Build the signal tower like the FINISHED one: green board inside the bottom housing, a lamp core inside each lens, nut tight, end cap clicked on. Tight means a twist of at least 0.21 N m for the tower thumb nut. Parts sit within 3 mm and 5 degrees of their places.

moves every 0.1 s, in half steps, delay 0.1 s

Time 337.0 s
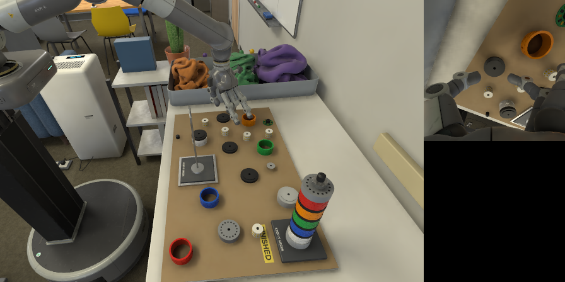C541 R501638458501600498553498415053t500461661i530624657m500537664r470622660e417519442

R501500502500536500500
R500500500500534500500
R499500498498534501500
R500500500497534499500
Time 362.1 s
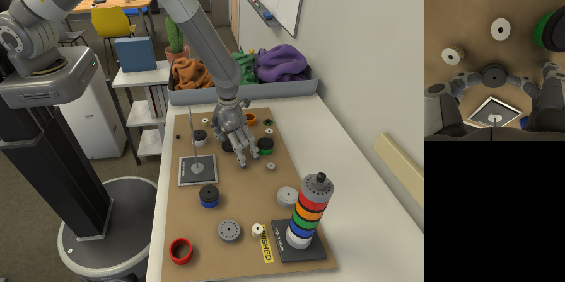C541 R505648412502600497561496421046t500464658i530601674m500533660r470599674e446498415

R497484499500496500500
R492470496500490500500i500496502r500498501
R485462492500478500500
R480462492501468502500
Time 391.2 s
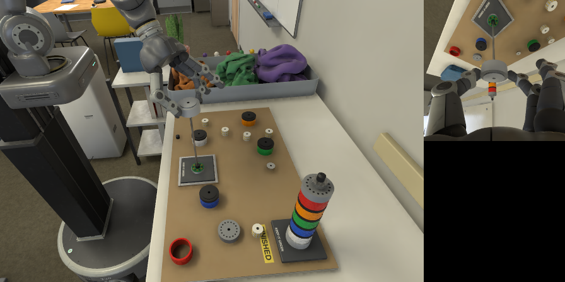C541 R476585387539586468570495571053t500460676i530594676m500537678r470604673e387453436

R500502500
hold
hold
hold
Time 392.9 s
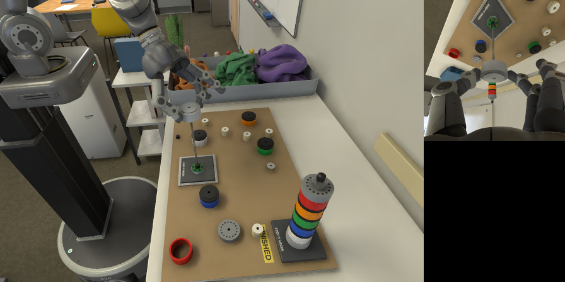C541 R476588387539586468570495572053t500460676i530594676m500537678r470604673e390454438

R499532498
R499544498
R500552500499500503500
R501566502495500504500
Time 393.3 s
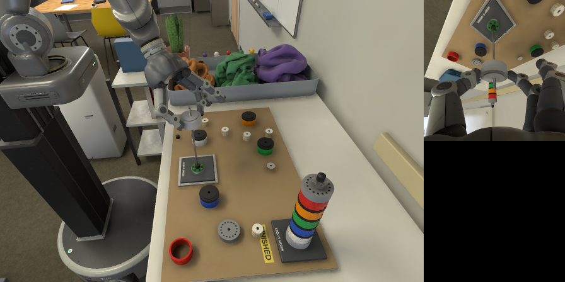C541 R475596387539586468570495571053t500460676i530594676m500537678r470604673e397456440

R503582503495500504500
R503592503497500503500
R500596500
R500596500
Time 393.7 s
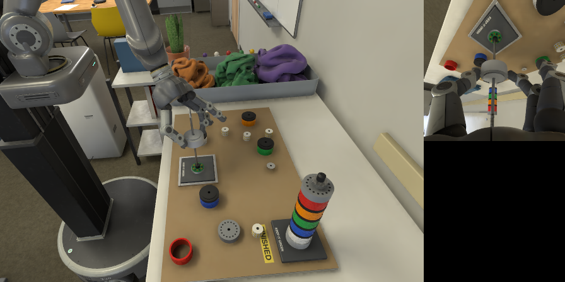C541 R476617387536587465570499571053t500460676i530594676m500537678r470604673e422472451

R500594500
R500590500
R498580501t500511498m500484496
R500556500t500504499m500494499
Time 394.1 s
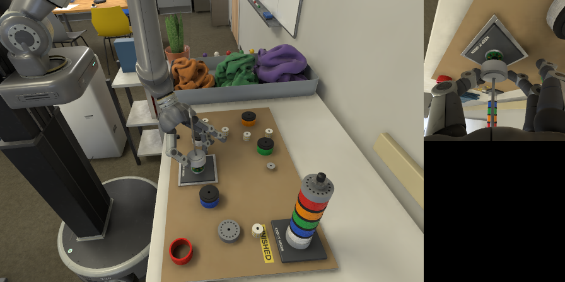C541 R476637387536587465570499571053t500460676i530594676m500537678r470604673e438491456

R500532500t500499500m500501500
R498514501t500498500m500502500
Rt500497500m500503500
Rt500496500m500504500
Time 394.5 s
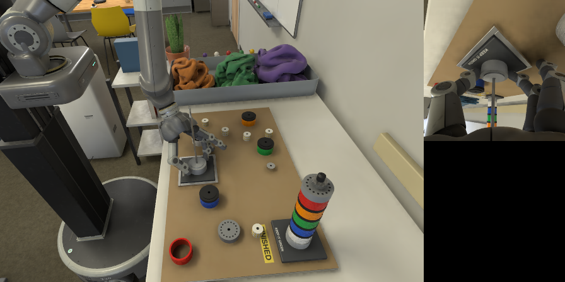C541 R476642387536587465570499571058t500458676i530594676m500539678r470604673e441495457

Rt500495500i500514493m500505500r500510493
R500500500t500497500i500517491r500515489
R497498503i500521488r500515489
R486490515i500518488m500501500r500512491
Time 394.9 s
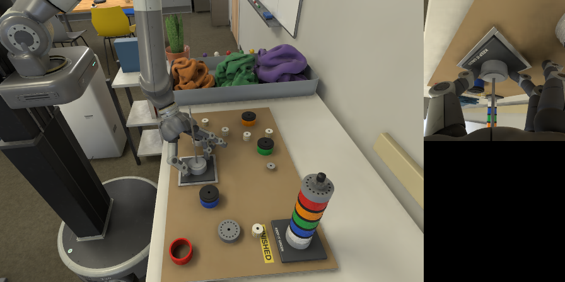C541 R475642387536587466570499571066t500454676i530610668m500544678r470616664e441495457

R480478523i500514490r500508493
R491454518500498500500i500508493
R506440517500496500500t500505500i500504496m500495500r500503497
R511454545500494500500t500512500m500488500
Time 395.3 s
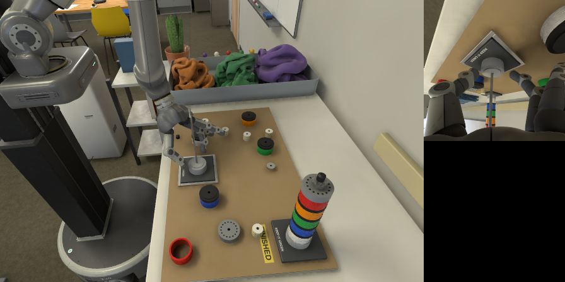C541 R474633392537587466569499572066t500455676i530621661m500543678r470623658e433486459

R509474579499492503500
R507494597499492503500t500501500m500498500
R508506599500494500500t500505499i500503497m500493498r500498502
R511510597500494500500t500504500i500505496m500496500r500501500
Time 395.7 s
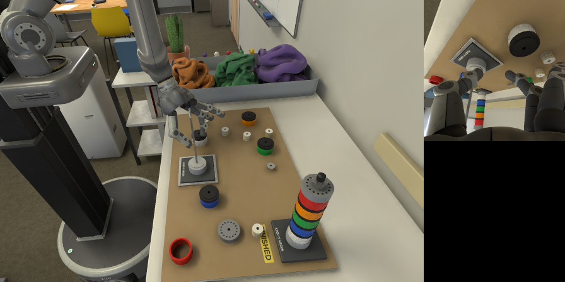C541 R475630411538587468565500576049t500462676i530620661m500535678r470624657e423483472

R514512599500494500500t500506499i500504496m500493499r500499501
R516512598500496500500t500509498i500501499m500488497r500494505
R517512596500496500500t500502501i500504496m500500501r500499500
R517512596500496500500t500504500i500504497m500495500r500502498
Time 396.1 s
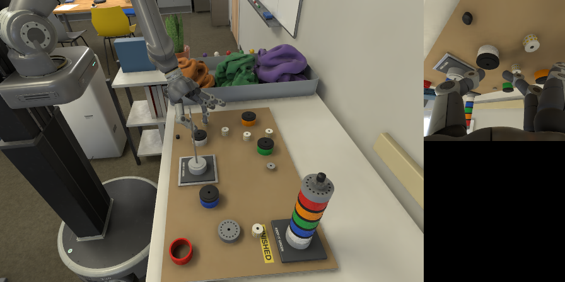C541 R478632430539587469562500578033t500469675i530619662m500525676r470619662e417486484

R517510589500496500500t500498501m500506502r500509492
R513508570i500505496
R509504546500498500500i500503497r500505496
R504502520r500503497
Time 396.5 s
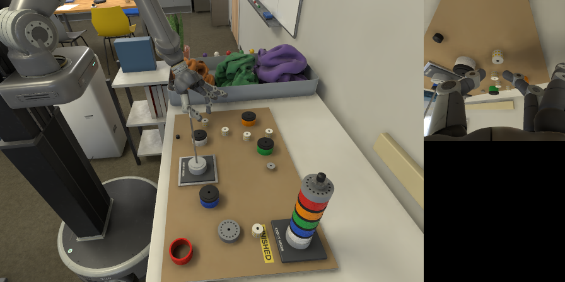C541 R481635448540587469561501580037t500469675i530624658m500529678r470623658e408491495

hold
R499502498i500503497r500501499
Ri500504496
hold
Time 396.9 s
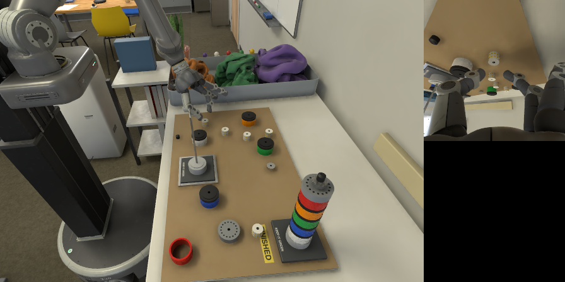C541 R481635449540587470560500580038t500468675i530622660m500530678r470625657e408491496

hold
R499514498
R499530498
R499536498
R500534500t500503500i500503497m500497500
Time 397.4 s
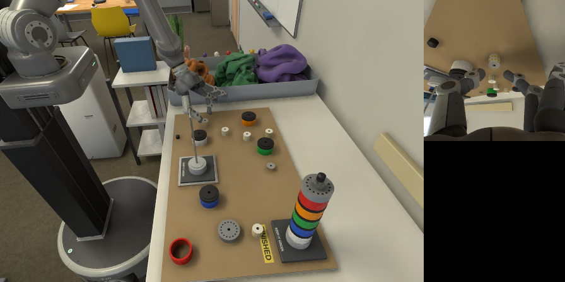C541 R481639449540587469560500580038t500468675i530622660m500530678r470625657e411495497

R500528500i500502498m500496499r500499501
R500520500i500503497m500498500r500499500
R499512498t500503499i500503497m500495499r500499501
Rt500508498i500500499m500488497r500495504
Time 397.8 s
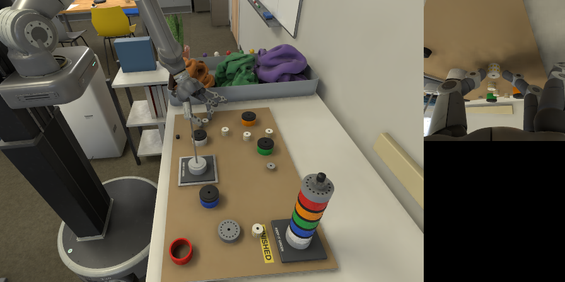C541 R481645449540587469560500580033t500471675i530621661m500527677r470624658e413500499

Rt500502500i500504496m500498500r500501500
Rt500505499i500501499m500494498r500495504
Rt500509498i500499500m500489497r500492506
Rt500511496i500496503m500484494r500492506
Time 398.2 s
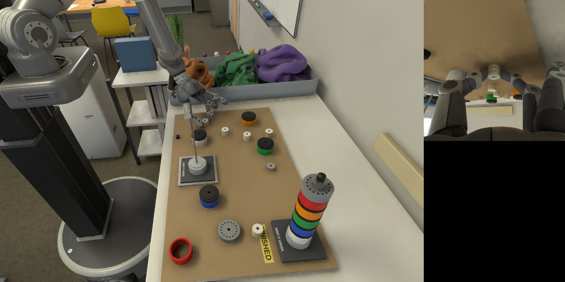C541 R481645449540587470560500580024t500474675i530618663m500522676r470621660e413500499

Ri500494504r500492506
Rt500512497i500496503m500484495r500492505
Ri500498501r500492505
Rt500511497r500492505
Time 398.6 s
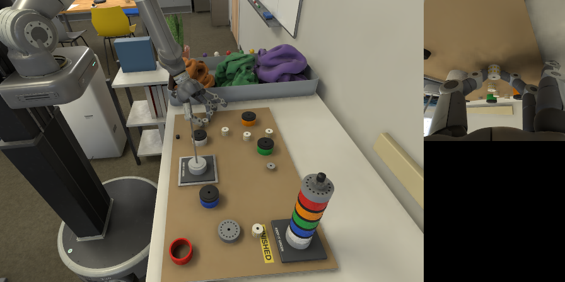C541 R481645449540587470560500580021t500476675i530607671m500520676r470611667e413500499

R500496500t500512496i500501499m500483494r500492505
R500480500r500492505
R499462496i500503498r500492504
R498446475r500492504
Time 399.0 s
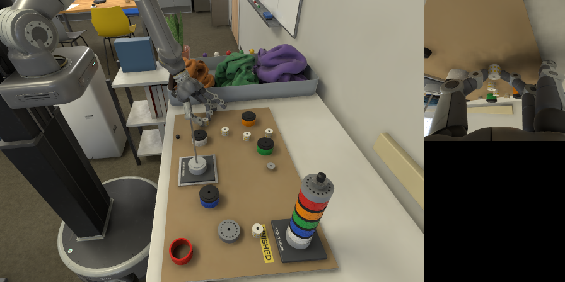C541 R481643449540587470560500580021t500476675i530604673m500521677r470603672e412498498

R498434454502498499500
R495428441502498499500
R493426435
R493426435502498499500
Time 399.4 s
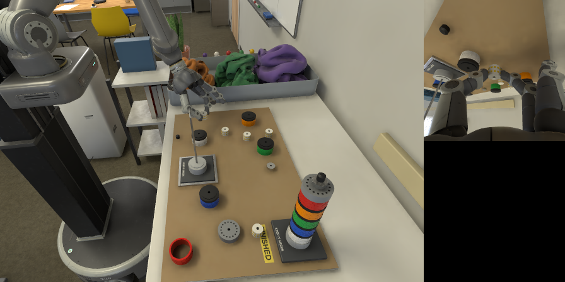C541 R480627438541587471559499581021t500476675i530604673m500521677r470595676e409480484

R493424435
R492424431
R492424433
R494426437499500498500
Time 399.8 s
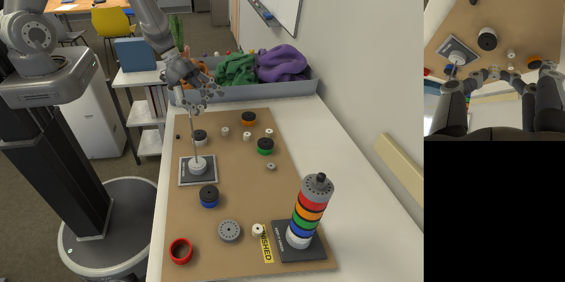C541 R479610424541587473558498581021t500476675i530604673m500521677r470595676e402465466

R495426434
R494426432
R494426432
R494428430500500500500
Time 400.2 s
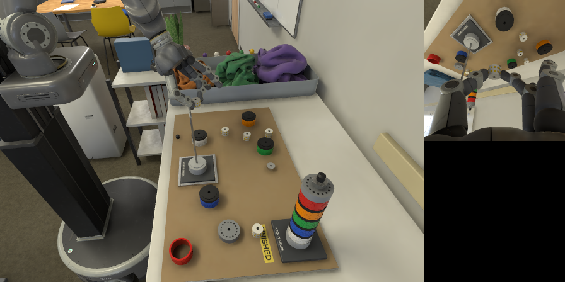C541 R477593409542587473558497582021t500476675i530604673m500520677r470595676e389455448

R493432429
R492444427500500500500
R495460428499498498500
R498486442
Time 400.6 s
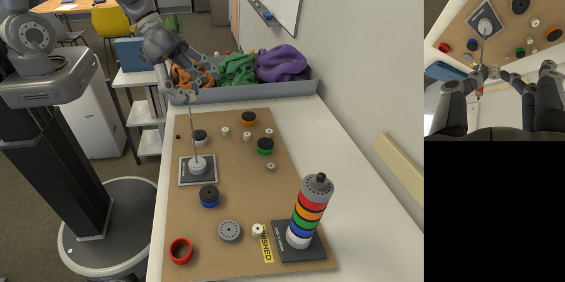C541 R476580393543587474557496582021t500476675i530604673m500521677r470595676e378451432

R497508461500500500500
R500512481
R502506493
hold
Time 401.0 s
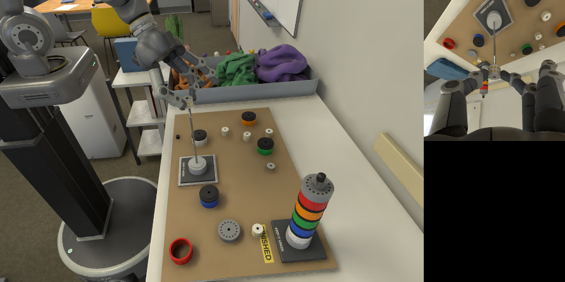C541 R475580386543587475556496582021t500476675i530604673m500520677r470595676e381451432

hold
hold
R501502502
R500504500
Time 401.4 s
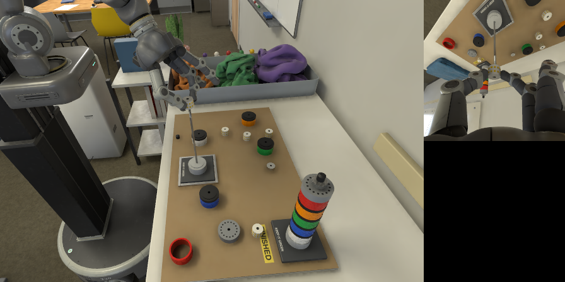C541 R475580386543587474557496582021t500476675i530605673m500520677r470595676e381451432

R500508500
R500510500
R500510500
R500510500
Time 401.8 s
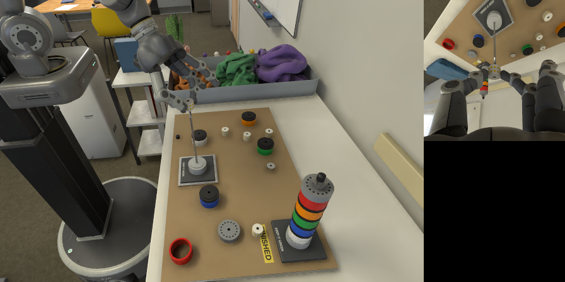C541 R476582386543586474557496582021t500476675i530605672m500521677r470595676e383452432

hold
R499502498
hold
hold
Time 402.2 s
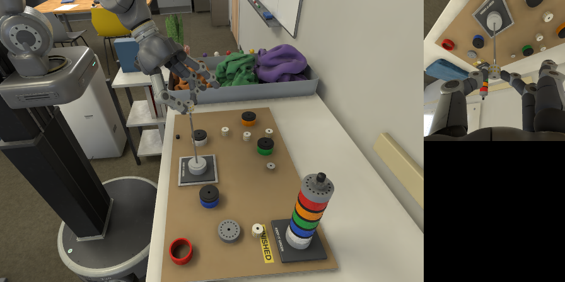C541 R475583386543587474556496582021t500476675i530605672m500521677r470595676e384452432

R499516498
R499534498
R499544498
R499550498498500501500
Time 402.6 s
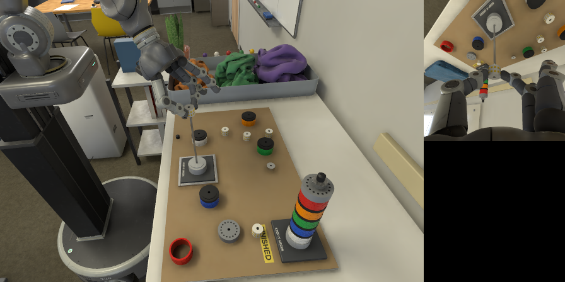C541 R476589386543587474557496582021t500477675i530605672m500521677r470595676e389453432

R500564500496500501500
R503582501495500504500
R503592501
R501594502
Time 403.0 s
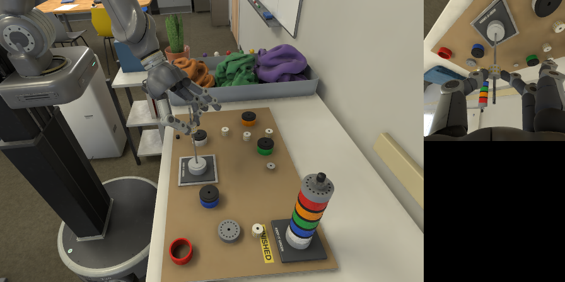C541 R476606386541587472557500582021t500477675i530605672m500521677r470595676e407460433

R498594501e590554479
R500594500e587560477
R500588500e580562480
R500578500t500508497i500502498m500487495e568560484
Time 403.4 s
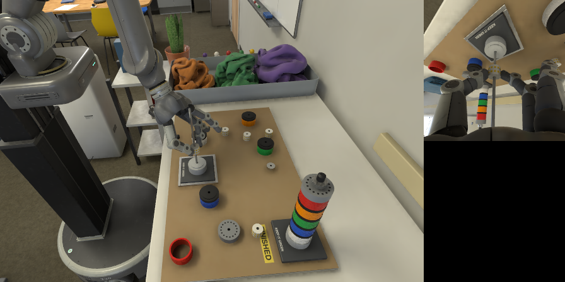C541 R476625386541587472557500582021t500477675i530605672m500521677r470595676e422470431

R500554500t500503499i500501499m500495499e547544489
R498530501t500499500i500501500m500501500e525526494
R498512501t500498500m500502500e511512496
Rt500497500m500503500e504504499
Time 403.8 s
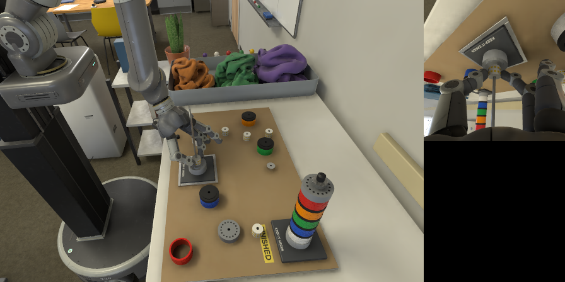C541 R475635386541587472557500582024t500475675i530603674m500522677r470595676e433480429

Rt500497500m500503500
R500500500t500497500r500502499
R498498501t500497500i500509494m500503500r500513493
R484492509i500514490m500503501r500517491
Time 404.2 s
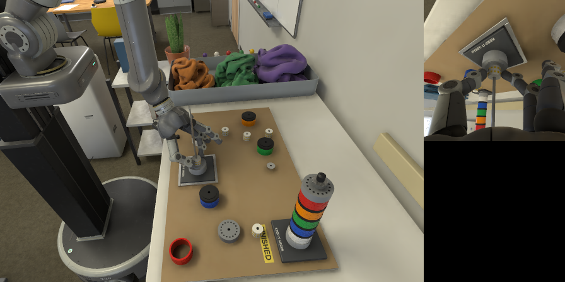C541 R475635386541587472557500582030t500472675i530606671m500526677r470598675e434480428

R472484524t500495501m500505501r500519488
R473482551500494500500t500487501i500510492m500513501r500516489
R483484575498486501500t500483500i500508493m500517500r500513490
R500490589498482501500t500485500m500514500r500509493
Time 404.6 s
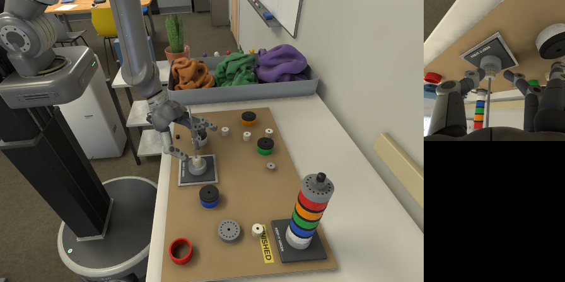C541 R470632394542587474554499584045t500465676i530619662m500533678r470617663e431477432

R512498593500480500500i500504496r500505496e487494549
R520506592500480500500e494502544
R524512585500482500500r500501499e501510546
R520516567500484500500i500501499
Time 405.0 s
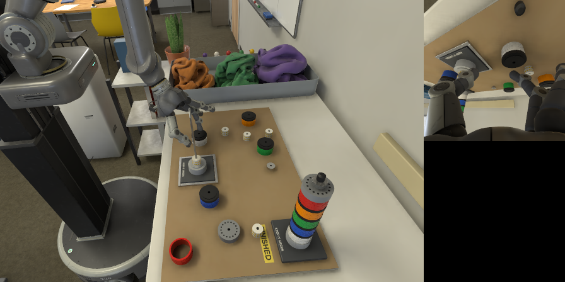C541 R474633417546586480539500592067t500454676i530624657m500544678r470624657e428476447

R515516544500488500500
R506510519503492501500r500502498
R501504504
hold
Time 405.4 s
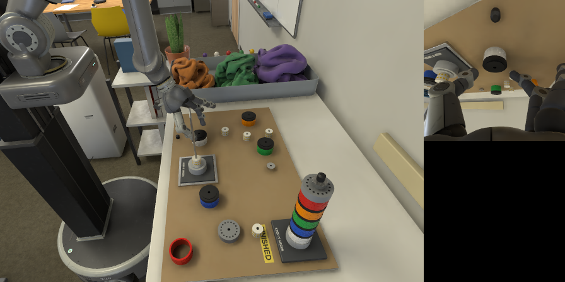C541 R476635423547587483533500594067t500453676i530624657m500544678r470622659e429478449

R500500500
hold
hold
R500516500
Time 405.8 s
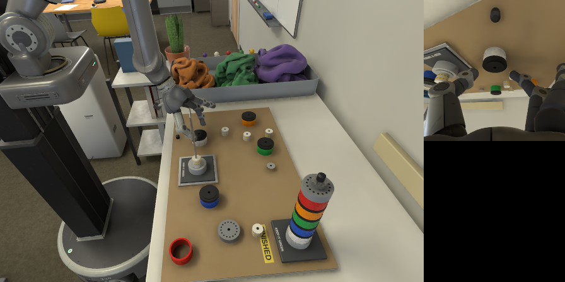C541 R476635423547587484533500594067t500453676i530624657m500544678r470622659e429478449

R501530502
R501536502
R500532500t500504500m500496500
R497528499i500499501m500495500r500502498
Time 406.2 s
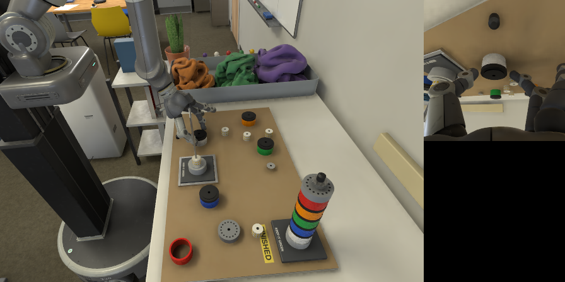C541 R476642423547587484533500594067t500454676i530624657m500544678r470622659e435485450

R498522501t500503500i500501500m500497500
R500512500t500504499i500499501m500494499
Rt500510498i500495505m500486497r500499501
Rt500501500i500499500m500500501r500505496
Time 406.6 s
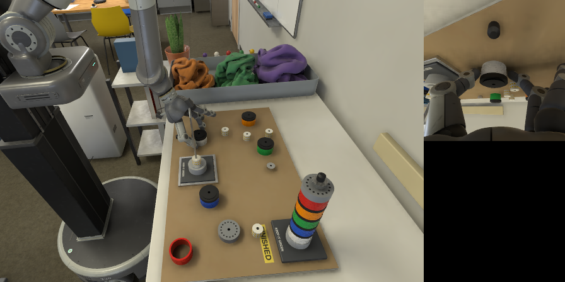C541 R476645423547587484533500594058t500457675i530624657m500539678r470621660e438488450

Rt500503501i500501499m500499501r500504496
Rt500503500i500501499m500495500r500503497
Rt500509499i500499501m500485497r500498502
Rt500514497i500495504m500478494r500494505
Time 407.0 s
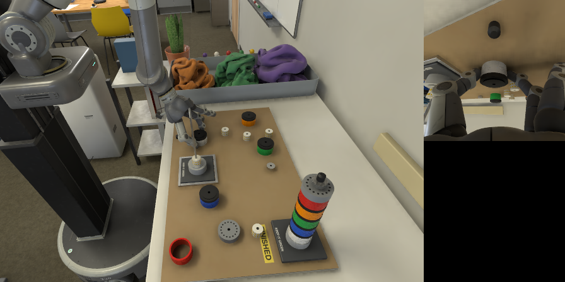C541 R476645423547587484533500594051t500460676i530620661m500535678r470621661e438488450

Ri500492506r500492506
Rt500515497i500491506m500479495r500491507
Ri500492506r500492506
Ri500492505r500492505
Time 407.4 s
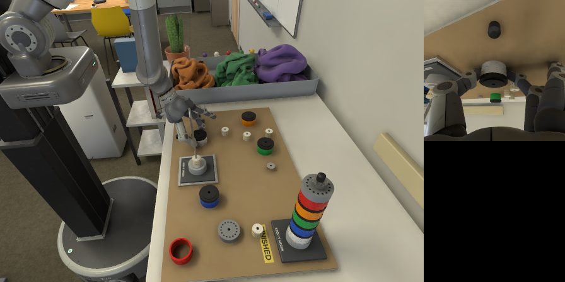C541 R476645423547587484533500594049t500461676i530613667m500534678r470613667e438488450

Ri500492505m500479494r500496503
R500496500i500495503
R499480498i500493504r500497502
R501460496i500492504r500499500
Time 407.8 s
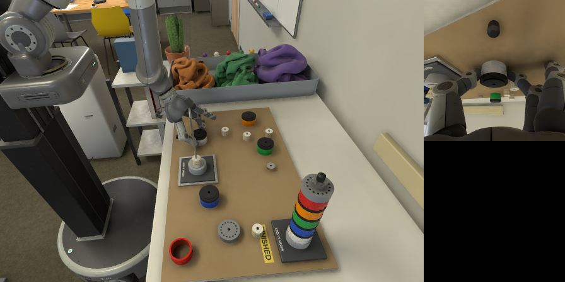C541 R476643423547587484533499594049t500462676i530607671m500534678r470608670e436486450

R498436488
R496418476i500494503
R495408466i500494503
R494404464502502499500
